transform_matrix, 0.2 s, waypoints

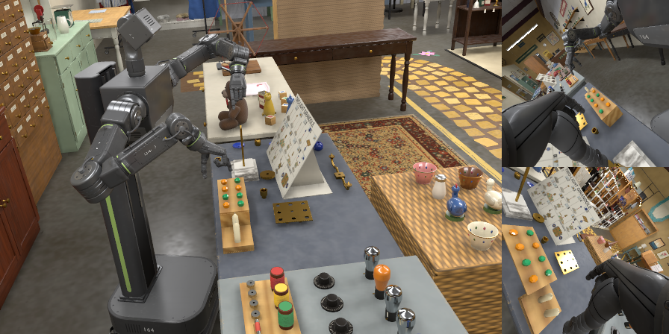R 408 -327 262, 10 -11 -99, 81 59 1, 50, tips 13 -3 104, 13 82 105, 5 36 62, -8 33 55, -18 33 50. L 374 128 316, -5 -11 -99, -16 98 -10, 51, tips 13 4 104, 12 -82 106, 6 -37 62, -8 -34 55, -18 -32 50. Base. Camera 779 -1612 961, -18 87 -46, 98 17 -7
right matrix: -0.579 0.810 0.095 0.408 0.802 0.586 -0.113 -0.327 -0.148 0.011 -0.989 0.262; gripper: 0.050; thumb: 0.013 -0.003 0.104; index: 0.013 0.082 0.105; middle: 0.005 0.036 0.062; ring: -0.008 0.033 0.055; little: -0.018 0.033 0.050
left matrix: -0.987 -0.155 -0.049 0.374 -0.149 0.983 -0.105 0.128 0.065 -0.096 -0.993 0.316; gripper: 0.051; thumb: 0.013 0.004 0.104; index: 0.012 -0.082 0.106; middle: 0.006 -0.037 0.062; ring: -0.008 -0.034 0.055; little: -0.018 -0.032 0.050
base: 0.000 0.000 0.000

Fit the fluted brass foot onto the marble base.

right matrix: -0.854 0.466 0.229 0.397 0.452 0.885 -0.115 -0.240 -0.256 0.005 -0.967 0.203; gripper: 0.051; thumb: 0.013 -0.004 0.104; index: 0.013 0.082 0.106; ring: -0.008 0.033 0.056; little: -0.018 0.033 0.051
left matrix: -0.934 0.319 0.162 0.364 0.279 0.933 -0.226 0.110 -0.223 -0.166 -0.961 0.336; index: 0.012 -0.083 0.105; ring: -0.008 -0.033 0.055; little: -0.017 -0.033 0.049
